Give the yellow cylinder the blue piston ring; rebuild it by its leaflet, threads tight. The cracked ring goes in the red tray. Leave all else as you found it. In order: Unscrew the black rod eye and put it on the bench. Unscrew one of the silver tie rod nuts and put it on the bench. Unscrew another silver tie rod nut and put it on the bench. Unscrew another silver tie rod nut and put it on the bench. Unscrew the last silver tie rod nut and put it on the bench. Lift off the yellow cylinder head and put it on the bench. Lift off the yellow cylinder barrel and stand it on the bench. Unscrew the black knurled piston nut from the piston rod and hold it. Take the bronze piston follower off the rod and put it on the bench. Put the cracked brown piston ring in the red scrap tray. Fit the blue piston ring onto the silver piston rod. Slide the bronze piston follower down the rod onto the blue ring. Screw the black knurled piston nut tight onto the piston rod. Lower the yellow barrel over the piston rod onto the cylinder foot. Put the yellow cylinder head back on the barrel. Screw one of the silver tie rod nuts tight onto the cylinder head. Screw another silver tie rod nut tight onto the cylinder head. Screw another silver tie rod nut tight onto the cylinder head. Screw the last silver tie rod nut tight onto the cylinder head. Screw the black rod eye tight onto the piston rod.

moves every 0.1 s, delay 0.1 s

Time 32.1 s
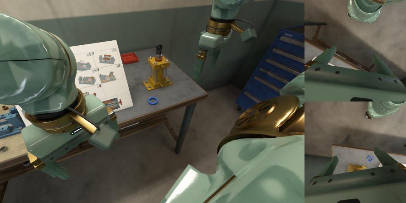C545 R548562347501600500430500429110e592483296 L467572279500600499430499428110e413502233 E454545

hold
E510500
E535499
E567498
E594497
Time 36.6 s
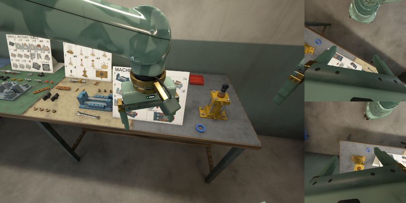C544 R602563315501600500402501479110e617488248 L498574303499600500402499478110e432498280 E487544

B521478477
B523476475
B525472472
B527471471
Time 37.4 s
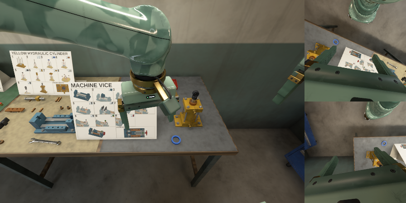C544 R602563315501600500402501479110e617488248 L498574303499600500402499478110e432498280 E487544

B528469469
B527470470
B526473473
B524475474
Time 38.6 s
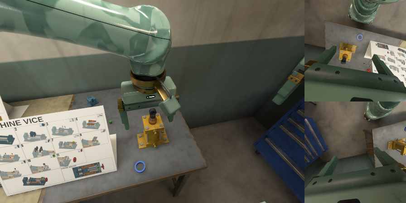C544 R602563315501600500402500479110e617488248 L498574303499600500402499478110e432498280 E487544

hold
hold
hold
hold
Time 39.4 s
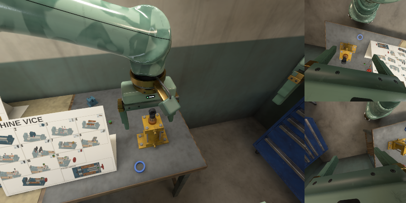C544 R602563315501600500402501479110e617488248 L498573303499600500402499479105e432498280 E487544

L494502503511530497462
L491509505514538497500
L491513505516541498500
L492514505518542500500
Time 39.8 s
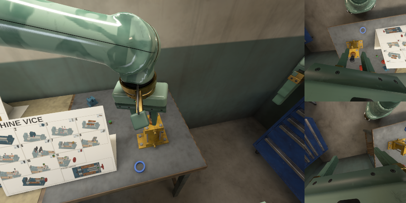C544 R602563315501600500402500479110e617488248 L495575305507599514403504523036e422503282 E487544

L493514506519541502500
L494514506521540504500
L494515506523540507500
L493514506524538509500
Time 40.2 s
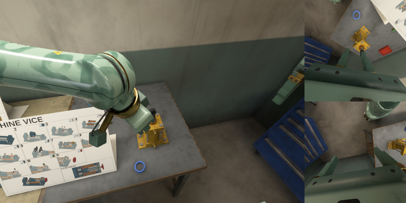C544 R602563315501600500402500479110e617488248 L492581307521592533437487577036e410517283 E487544

L494515506525538511500
L494514505526536513500
L494514506527534514500
L495514506528533516500
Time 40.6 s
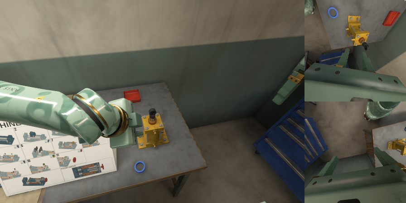C544 R602563315501600500402500479110e617488248 L490588310531580550493449586036e401529281 E487544

L495514506530531518500
L495513507531529519500
L495513507531527520500
L495513507532525522500e495511496
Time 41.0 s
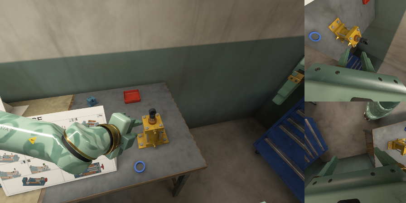C544 R602563315501600500402500479110e617488248 L488595312541564565545424547036e395539278 E487544

L495513507533523523500e498509498
L497512508533520523500e502510501
L498512508534518525500e506511504
L498511509535516526500e501524498
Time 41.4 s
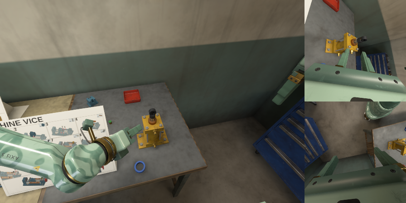C544 R602563315501600500402501479110e617488248 L486601315548544576577437487036e394544277 E487544

L499509510533512524500e498531494
L500508510529509522500e501527495
L502504508521506516500e501518497
L503501505513503510500e500513497
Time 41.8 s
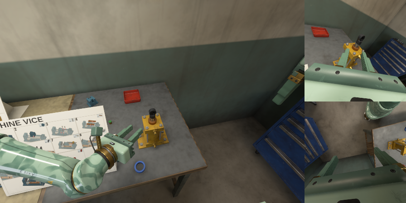C544 R602563315501600500402501479110e617488248 L486605320552523582585485450036e395554276 E487544

L501500502507501505500e500508498
hold
hold
hold
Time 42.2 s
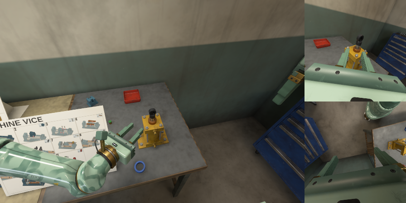C544 R602563315501600500402501479110e617488248 L486606321553517583584501446036e395558276 E487544

hold
hold
R500502500500500502500
R501505500501499504500e510511499
R501508501501498505500e514517498
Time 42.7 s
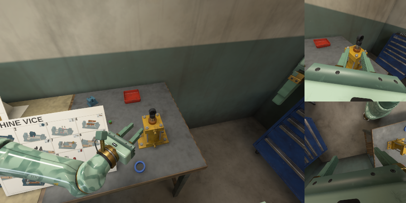C544 R603564315498600500402498479110e618489248 L486606321553517583584500446036e395558276 E487544

R500511502501497507500e516522499
R498514503501497509500e518527500
R496516505501496510500e520532502 L500499500
R492520506502494511500e520539504
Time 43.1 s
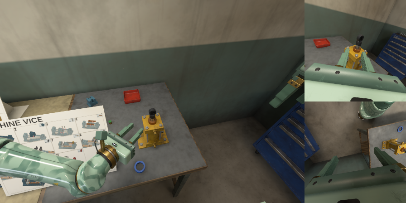C544 R602569317486599501404487474110e625499248 L486606321553517583584500446036e395558276 E487544

R487523508502492512500e518543508
R480524511502490512500e515548514
R472524514503488512500e512552518
R465524516503487513500e506552524
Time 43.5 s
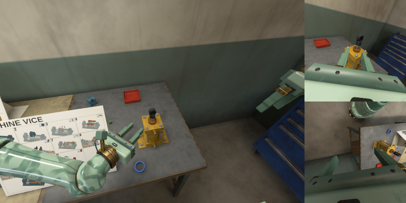C544 R595579321468595501413471461110e633518251 L486606321553517583584500446036e395558276 E487544

R457523518503484513500e500551532
R450521519503482511500e492550538
R444518520504481509500e484544543
R438513519504479508500e476537547
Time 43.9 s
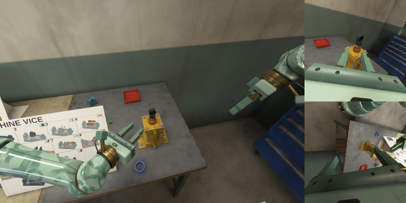C544 R575589330452587495433459439110e633541265 L486606321553517583584500446036e395558276 E487544

R434507517505477506500e469529549
R431504514506476503500e462520551
R432501511507477499500e458510549
R435498509508477496500e454500547
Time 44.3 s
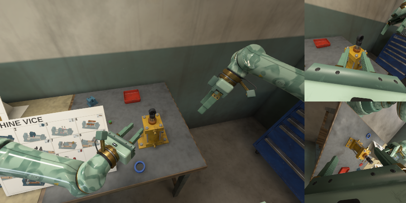C544 R542592338451585482465462414110e614555293 L486606321553517583584500446036e395558276 E487544

R439496507509477494500e451491543
R446494505510478491500e451483537
R453492504511480489500e451478531
R460490504511481488500e454476524
